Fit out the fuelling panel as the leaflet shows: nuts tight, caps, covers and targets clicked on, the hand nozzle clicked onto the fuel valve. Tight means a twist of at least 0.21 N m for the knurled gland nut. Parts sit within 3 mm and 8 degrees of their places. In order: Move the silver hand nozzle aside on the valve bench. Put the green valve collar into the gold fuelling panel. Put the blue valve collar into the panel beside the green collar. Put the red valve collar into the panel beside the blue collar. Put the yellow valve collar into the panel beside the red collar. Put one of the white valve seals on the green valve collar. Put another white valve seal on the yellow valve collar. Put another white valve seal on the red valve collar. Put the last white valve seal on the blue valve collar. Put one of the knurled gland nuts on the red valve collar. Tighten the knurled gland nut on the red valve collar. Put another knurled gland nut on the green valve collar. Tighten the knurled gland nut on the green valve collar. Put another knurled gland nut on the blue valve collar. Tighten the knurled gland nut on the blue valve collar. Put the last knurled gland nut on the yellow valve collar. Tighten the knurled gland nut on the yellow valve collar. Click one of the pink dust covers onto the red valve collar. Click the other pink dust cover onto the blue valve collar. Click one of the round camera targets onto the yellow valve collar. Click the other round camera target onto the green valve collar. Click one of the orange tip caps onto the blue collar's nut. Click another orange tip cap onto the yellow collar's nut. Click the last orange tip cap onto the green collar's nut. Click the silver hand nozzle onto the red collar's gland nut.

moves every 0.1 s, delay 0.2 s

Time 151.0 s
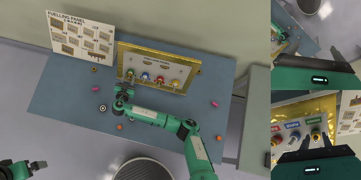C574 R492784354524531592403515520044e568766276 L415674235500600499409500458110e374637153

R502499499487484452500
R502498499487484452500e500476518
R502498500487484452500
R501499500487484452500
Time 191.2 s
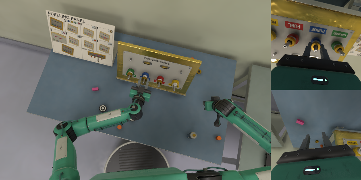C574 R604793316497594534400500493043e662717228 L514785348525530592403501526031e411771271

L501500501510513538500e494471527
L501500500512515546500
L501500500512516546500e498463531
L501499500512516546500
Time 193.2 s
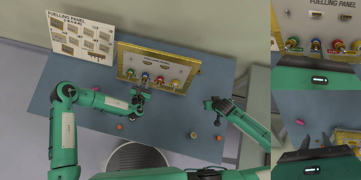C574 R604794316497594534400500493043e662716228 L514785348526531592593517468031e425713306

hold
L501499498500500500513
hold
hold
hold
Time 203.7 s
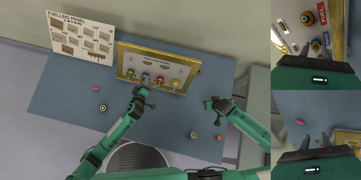C574 R604794316497594534400500493043e662717228 L515785348526532591468592477044e448798227

L499499499487483450500e511499495
L498499499488485454500e501500501
L498499500493491471500e499500502
L499498499497496489500
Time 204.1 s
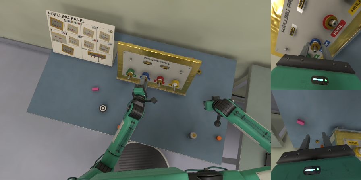C574 R605794316497594534400500493043e662717228 L515785348526531592544581460044e455798222

hold
hold
L499499499501500500460
L499499499500500500460
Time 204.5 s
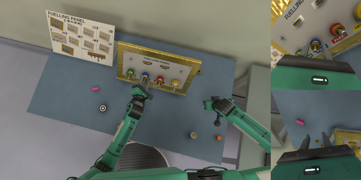C574 R604794316497594534400500493043e662717228 L515785348525531592559570460044e456797222

L499500499500500500466
hold
L500501498501502504500
L500501498505507521500e475500518
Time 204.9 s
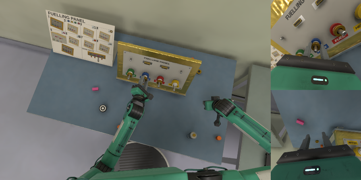C574 R604793316497594534400500493043e662717228 L515785348525530592559570460030e456797222

L500500498510513540500
L500500499513516549500e451494539
L500500499513517550500
L500500499513517550500e455485543
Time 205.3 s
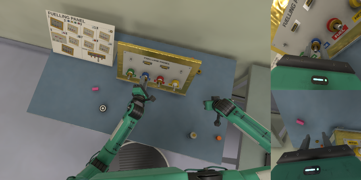C574 R604794316497594534400500493043e662717228 L515785348525531592523590464030e441797232

L500499499513517550500
L500499499513517551500e463476544
L500499499514517550500
L500498499514517550500e472471542
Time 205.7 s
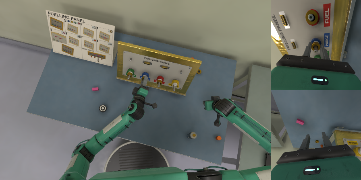C574 R604794316497594534400500493043e662716228 L515785348525531592448584486030e424789249

L500498499513517550500
L500498499513517550500e480467540
L500498499514517550500
L501498499514518550500e488463536
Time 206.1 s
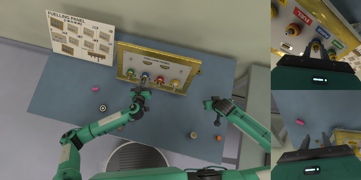C574 R604794316497594534400500493043e662716228 L515785348525531592405526517030e413777266

L501498499514517550500
L501498499513517550500e495460535
L502498499513517550500
L502498499513517550500e502459531
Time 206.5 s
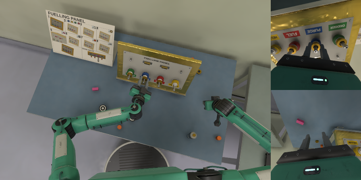C574 R604793316497594534400500493043e662716228 L514786348525530592421451538030e409761280

L502498499513517549500
L502499499513517550500e509456529
L502499499513517550500
L502499498513517550500e516454525
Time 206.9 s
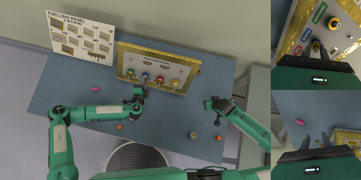C574 R604794316497594534400500493043e662716228 L514785348525530592486407534030e410744293

L502500498513517550500
L503500498513517550500e525453521
L502500498513517550500
L502501498513517551500
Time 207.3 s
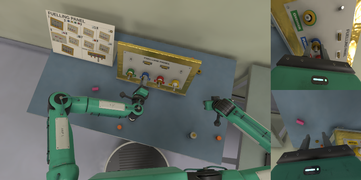C574 R604794316497594534400500493043e662716228 L514785349525530592559420510030e418724302

L502501498513517551500e517477507
L501501498512517550500e507493502
L501501498511516546500e500501500
L500501498507510529500e498505499
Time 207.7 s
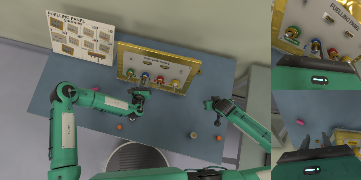C574 R604794316497594534400500493043e662716228 L514785349525530592596483479030e425713306

L500501498502504511500
L500501498500501502500
hold
L500501498499500500514
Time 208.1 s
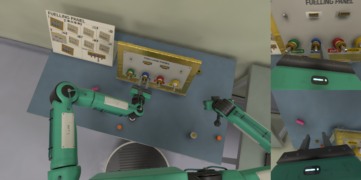C574 R604794316497594534400500493043e662716228 L515785349525530592593519468030e425714306

hold
hold
hold
L500499498499499496500
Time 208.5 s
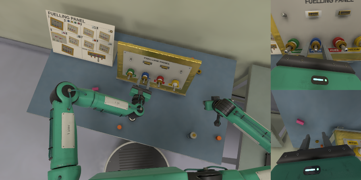C574 R604794316497594534400500493043e662716228 L515786349525531592593519468044e425714306

L500499498495493479500
L499499499490487460500
L498499499487484451500e475544484
L498499499487484450500
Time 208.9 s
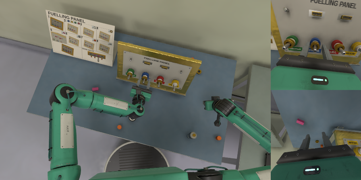C574 R605794316497594534400500493043e662716228 L515786348526531592597488477044e419722303

L500499499488484450500
L500499499488484450500e486544477
L499499499487484451500
L499499499487484450500
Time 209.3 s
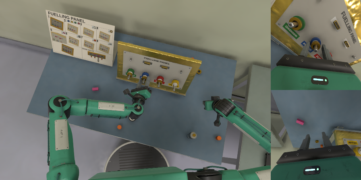C574 R604794316497594534400500493043e662716228 L515785348526531592564424508044e411742294

L498499498487483450500e496542472
L499499498488483451500
L500499499488484450500e503538470
L499499499487484450500
